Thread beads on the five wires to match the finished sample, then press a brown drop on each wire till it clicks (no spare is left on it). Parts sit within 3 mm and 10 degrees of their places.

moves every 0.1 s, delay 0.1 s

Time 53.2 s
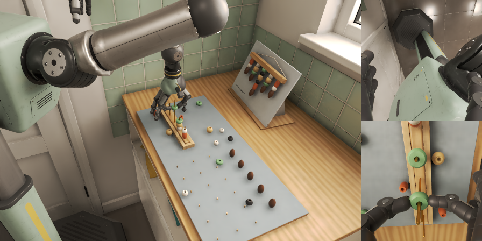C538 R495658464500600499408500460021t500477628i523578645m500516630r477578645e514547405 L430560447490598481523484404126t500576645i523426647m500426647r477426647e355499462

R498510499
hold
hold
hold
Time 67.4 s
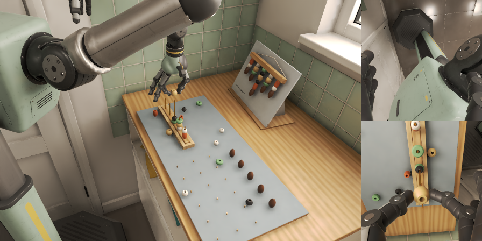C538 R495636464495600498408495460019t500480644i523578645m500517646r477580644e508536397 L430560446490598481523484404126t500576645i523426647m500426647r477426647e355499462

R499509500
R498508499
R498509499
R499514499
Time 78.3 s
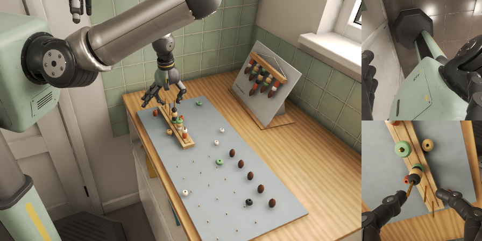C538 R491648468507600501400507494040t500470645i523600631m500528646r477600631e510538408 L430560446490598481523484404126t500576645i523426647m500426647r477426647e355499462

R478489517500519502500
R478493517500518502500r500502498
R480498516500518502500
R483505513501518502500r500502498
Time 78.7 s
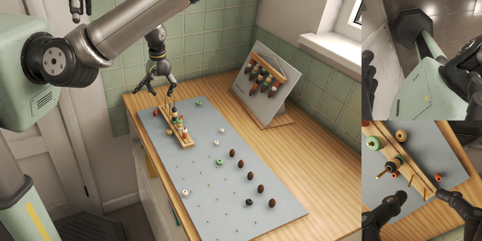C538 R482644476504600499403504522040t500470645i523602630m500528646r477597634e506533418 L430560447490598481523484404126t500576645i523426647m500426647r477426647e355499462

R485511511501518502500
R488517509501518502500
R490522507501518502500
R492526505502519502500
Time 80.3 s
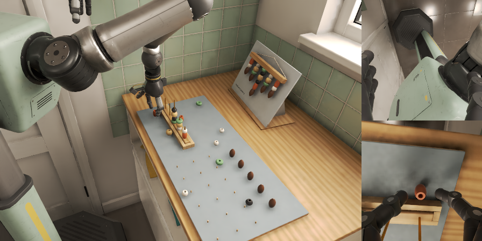C538 R475670482498600502445497583036t500471645i523601630m500526646r477599632e509548434 L430560447490598481523484404126t500576645i523426647m500426647r477426647e355499462

R499507500t500511500m500489500
Rm500493500
Rt500503499i500500499m500495499r500502498
Rt500506498i500498502m500491497r500499501
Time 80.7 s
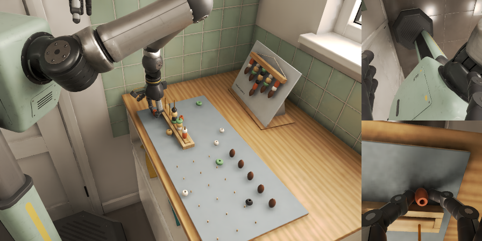C538 R475673482498600502445497583016t500482645i523601630m500516646r477600631e509550436 L430560447490598481523484404126t500576645i523426647m500426647r477426647e355499462

R498495499t500507497i500494505m500488495r500495504
R499491499i500493505m500489496r500493506
R499485500t500507498i500493505r500493506
R499481499500499499500i500493505r500493505
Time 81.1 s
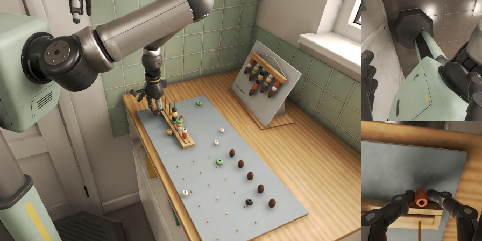C538 R475671482497600503445496583013t500483644i523594636m500514645r477595636e509549435 L430560447490598481523484404126t500576645i523426647m500426647r477426647e355499462

R500481498500492499500t500507498i500493504
R501483497500485500500i500493504
R504483496500482500500
R506482494500482500500i500494503
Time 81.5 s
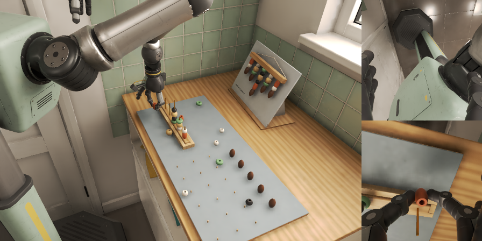C538 R475664481498600503436496576013t500483644i523586641m500514646r477587642e508544431 L430560446490598481523484404126t500576645i523426647m500426647r477426647e355499462

R508482492499482500500
R509481490499481499500i500495502
R510481490500482499500i500496502e504496479
R510482490500482500500
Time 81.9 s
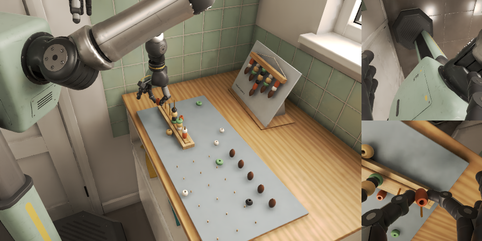C538 R479655478497600502415497552013t500483644i523580644m500514646r477586642e509540423 L430560447490598481523484404126t500576645i523426647m500426647r477426647e355499462

R511483489499482500500
R512483489499482500500
R512482489500482500500
R512483489500482499500
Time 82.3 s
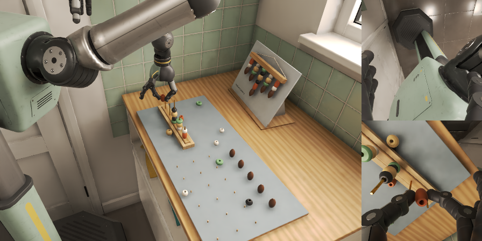C538 R485648473496600501404496527013t500483644i523578645m500514646r477586642e510539413 L430560447490598481523484404126t500576645i523426647m500426647r477426647e355499462

R511483488499481499500
R511483489499482499500
R511484490500482500500
R510486490500482500500
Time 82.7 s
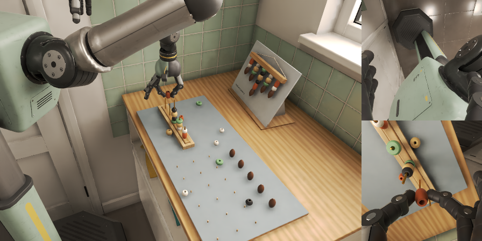C538 R490641469496600500400496500013t500483644i523578645m500514646r477586642e510538404 L430560447490598481523484404126t500576645i523426647m500426647r477426647e355499462

R508488491499482499500
R507489493499482499500
R505491495500482500500
R503494496500483500500
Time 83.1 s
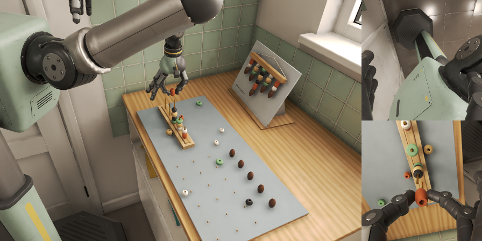C538 R494636465497600499404496472013t500483644i523578645m500514646r477586642e509537399 L430560446490598481523484404126t500576645i523426647m500426647r477426647e355499462

R501497498500489499500
R499498499
hold
hold
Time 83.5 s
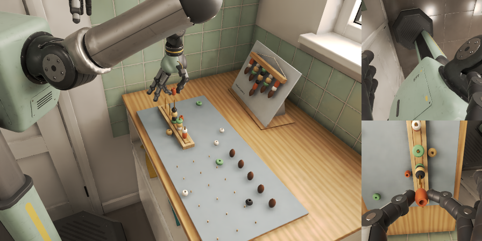C538 R495635465497600499409497460013t500483644i523578645m500514646r477586642e509536397 L430560447490598481523484404126t500576645i523426647m500426647r477426647e355499462

R499505499499500502500
R500510498499500504500
R500511499
R500510500
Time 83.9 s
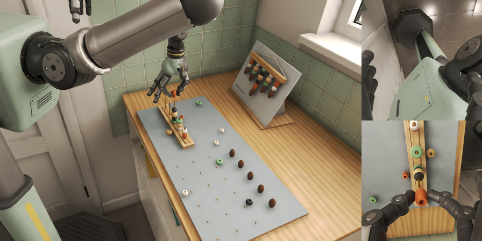C538 R495638464494600498409494460013t500483644i523578645m500514646r477586642e509538398 L430560447490598481523484404126t500576645i523426647m500426647r477426647e355499462

R499509499
R498508499
R498511500500500500500
R498515500
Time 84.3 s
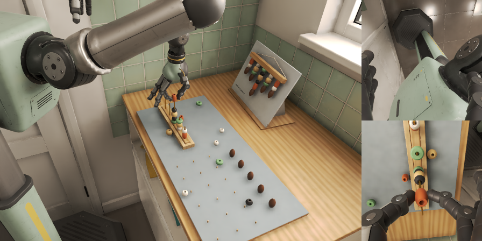C538 R495643464494600498409493460013t500483644i523578645m500514646r477586642e511540399 L430560446490598481523484404126t500576645i523426647m500426647r477426647e355499462

R499516500
R499515500
R499509499
hold
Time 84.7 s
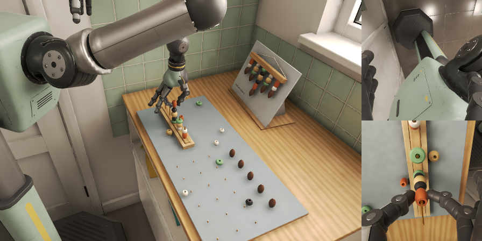C538 R496649464493600497409493460013t500483644i523578645m500514646r477586642e512542402 L430560446490598481523484404126t500576645i523426647m500426647r477426647e355499462

hold
hold
R498499500
Rt500505498m500492497r500502499
Rt500502499m500497499r500501500
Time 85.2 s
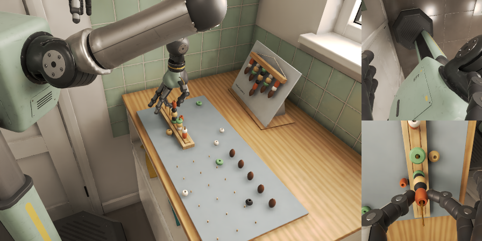C538 R495650464493600497409493460013t500483644i523578645m500514646r477586642e512542402 L430560446490598481523484404126t500576645i523426647m500426647r477426647e355499462

R499500500t500499500m500501500
Rr500499500
R498501499t500499500m500501500
Rt500499500m500501500
R499500499t500497500i500502499m500503500r500504497
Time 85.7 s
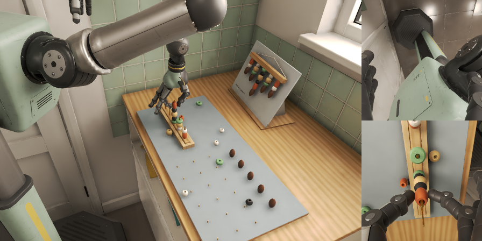C538 R495650464493600497409493460016t500481644i523578645m500516646r477583644e512542402 L430560447490598481523484404126t500576645i523426647m500426647r477426647e355499462

R499498499t500492500i500509495m500507500r500506496
R499496499t500489500i500514492m500511500r500512492
R500488499i500516490m500510501r500518488
R503480499i500515490r500515489e498497492
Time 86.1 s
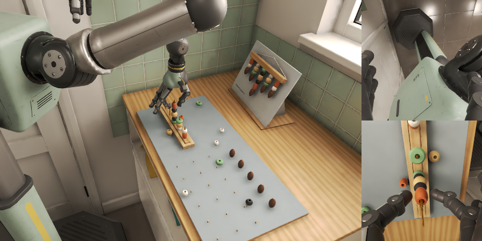C538 R495650464493600497409493460028t500475644i523585641m500522646r477583643e512542402 L430560447490598481523484404126t500576645i523426647m500426647r477426647e355499462

R511476497500500499500i500510492r500510493e498498488
R521479495i500507494
R534490493500500499500r500504497
R544502491r500505495
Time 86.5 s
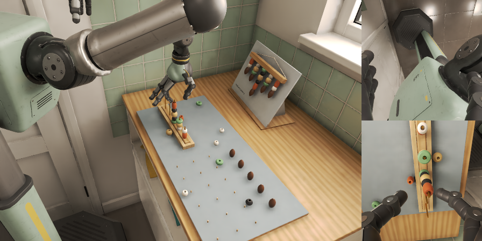C538 R499642464494600498409494460040t500470644i523599632m500528647r477596635e511541396 L430560447490598481523484404126t500576645i523426647m500426647r477426647e355499462

R548512491500500499500r500505495
R548519492
R545523491500500498500
R543526491r500504496
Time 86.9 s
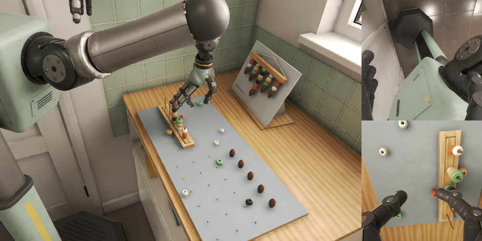C538 R518645460494600498409494460040t500470644i523602629m500528647r477598633e513546394 L430560446490598481523484404126t500576645i523426647m500426647r477426647e355499462

R538530493501500498500
R533533494
R522530495r500504496
R511523497
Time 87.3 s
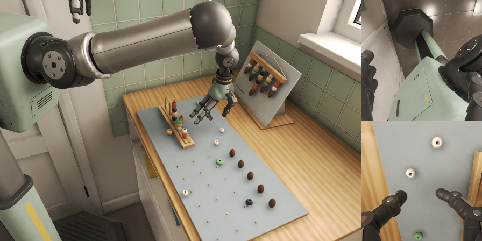C538 R538659456496600498409495460040t500470644i523602629m500528647r477598633e515551397 L430560447490598481523484404126t500576645i523426647m500426647r477426647e355499462

R502512499r500506494
hold
R498498500
R499498500500500499500r500504496
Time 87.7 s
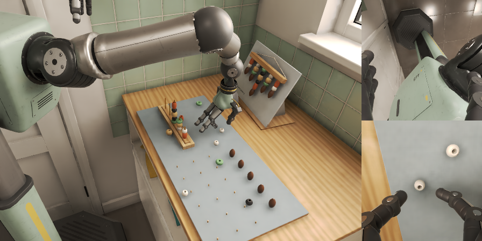C538 R542666456496600498409496460040t500470644i523602629m500528647r477599633e516554399 L430560447490598481523484404126t500576645i523426647m500426647r477426647e355499462

hold
R499501499t500501501m500498500
R499509499t500504501m500494500
R499517499t500508501m500491500
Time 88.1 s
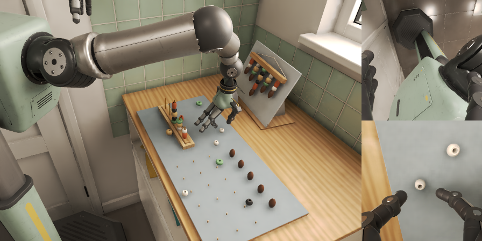C538 R542666456497600498409496460040t500470645i523602629m500528647r477599633e516554400 L430560447490598481523484404126t500576645i523426647m500426647r477426647e355499462

R499518499t500510500m500489500r500504496
R499514500t500512500m500489500
R499507500t500506500m500494500
Rt500506500m500495500
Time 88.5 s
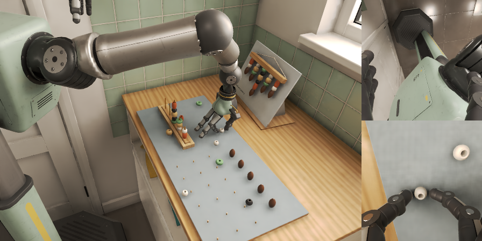C538 R542674456497600498409496460020t500479645i523602629m500517647r477598633e517557402 L430560447490598481523484404126t500576645i523426647m500426647r477426647e355499462

Rm500498499
R497501498t500504498i500499501m500494497r500504497
R497498498t500507497i500496503m500489496r500501499
R497493498t500510496i500494505m500487495r500497503
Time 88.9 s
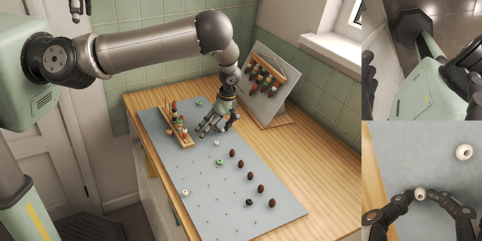C538 R543674456498600499408497460015t500481646i523602629m500514647r477599633e517557402 L430560446490598481523484404126t500576645i523426647m500426647r477426647e355499462

R498485499i500494505r500494505
R498478499500501500500i500494505r500494505
R496468500500504500500i500493505r500494505
R492459501500507500500i500493504r500494504
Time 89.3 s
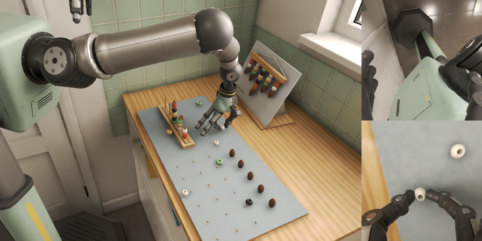C538 R542669456497600498408497460012t500482645i523595635m500513646r477595636e516555400 L430560447490598481523484404126t500576645i523426647m500426647r477426647e355499462

R483455504500511500500i500493504
R474455508500514500500i500493504r500497502
R464462512500513500500i500494504r500496502
R456471515499509500500i500494503r500496502e494483505
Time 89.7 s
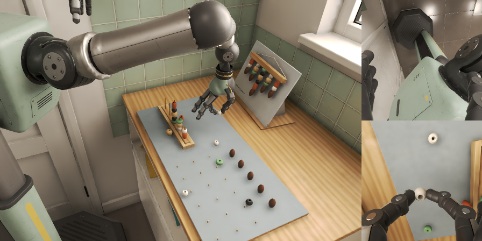C538 R536651458497600500403497475012t500482645i523587640m500513646r477589640e514549394 L430560446490598481523484404126t500576645i523426647m500426647r477426647e355499462

R451480517499505501500i500494503e492477513
R448485519i500494503r500496502
R447492519r500495502
R447497519
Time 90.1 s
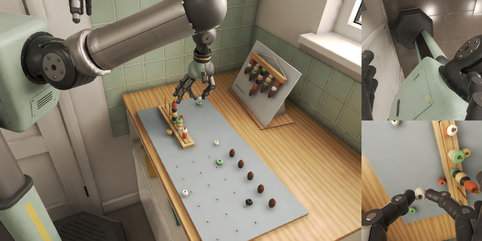C538 R519641465497600499401497484012t500482645i523581643m500513646r477585642e511540398 L430560447490598481523484404126t500576645i523426647m500426647r477426647e355499462

R450504518r500496502
R453510516
R467516511
R481519506
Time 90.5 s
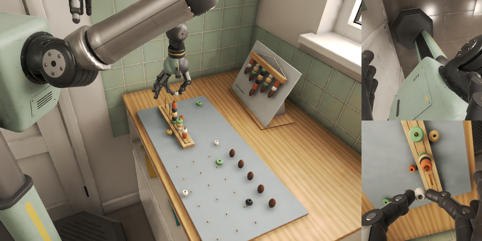C538 R495642474497600499401497484012t500482645i523578645m500513646r477579644e508536410 L430560446490598481523484404126t500576645i523426647m500426647r477426647e355499462

R492512502
R497503500
hold
hold
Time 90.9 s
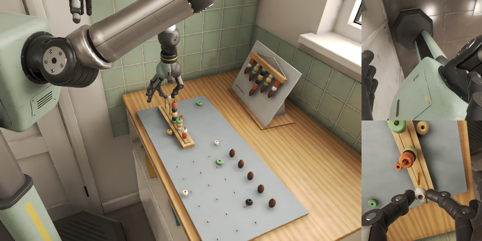C538 R490648476497600499401496484012t500482645i523578645m500513646r477579645e509537415 L430560447490598481523484404126t500576645i523426647m500426647r477426647e355499462

R499504500
R500509500
R500511499
R499510499
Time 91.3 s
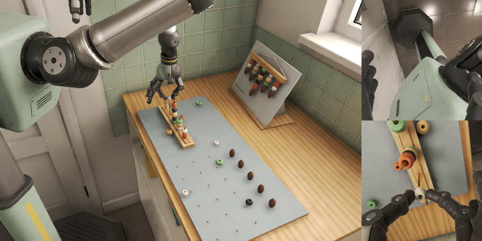C538 R490650476496600499401496484012t500482645i523578645m500513646r477579645e509538416 L430560447490598481523484404126t500576645i523426647m500426647r477426647e355499462

R499508499
R499509499
R499517500
R498526500
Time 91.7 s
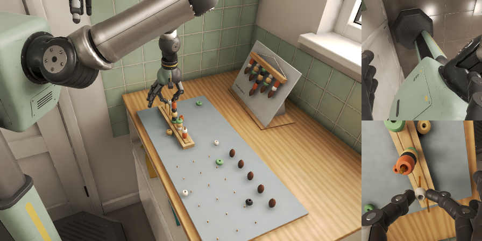C538 R490654476496600499401496484012t500482645i523578645m500513646r477579645e510539417 L430560447490598481523484404126t500576645i523426647m500426647r477426647e355499462

R499529500
R499527500
R498516500501499500500
R498504500
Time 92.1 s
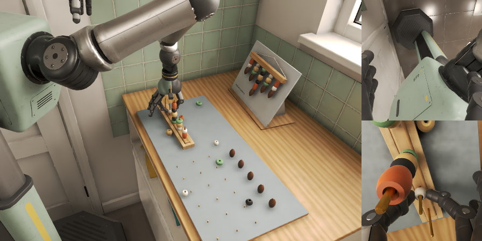C538 R490666476496600499401496484012t500482645i523578645m500513646r477579645e511545423 L430560447490598481523484404126t500576645i523426647m500426647r477426647e355499462

hold
hold
Rt500507498m500491497r500499500
R498500500t500502499m500497499
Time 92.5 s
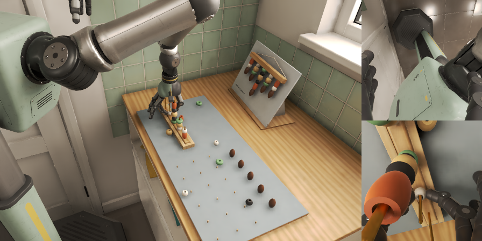C538 R490668476496600499402496483012t500482645i523578645m500512646r477579645e511545424 L430560446490598481523484404126t500576645i523426647m500426647r477426647e355499462

Rt500499500m500501500r500501500
R498500500r500501500
R499500500t500499500m500501500
R499500499m500501500
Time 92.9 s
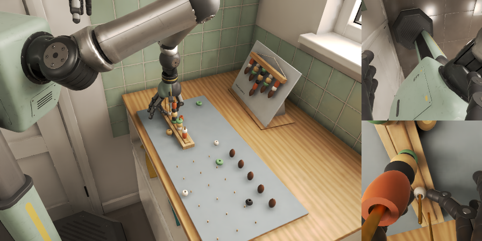C538 R490668476496600499402496483015t500481645i523578645m500514647r477579645e511546424 L430560447490598481523484404126t500576645i523426647m500426647r477426647e355499462

R499499499t500497500m500503500
R499496499500502500500t500493500i500508496m500509500r500508496
R499488499500508500500t500489500i500514492m500511500r500514492
R499479498500515499500t500488500i500514492m500513500r500514492
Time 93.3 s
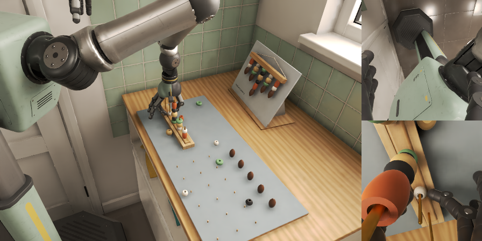C538 R490668476496600499401496483019t500479645i523578645m500516647r477579645e511546424 L430560447490598481523484404126t500576645i523426647m500426647r477426647e355499462

R499467497500518499500i500513491m500510500r500512492
R498456496500518500500t500495500i500511493r500509493
R498450494500518500500t500498500i500508494
R499450489499519500500i500506495r500504497
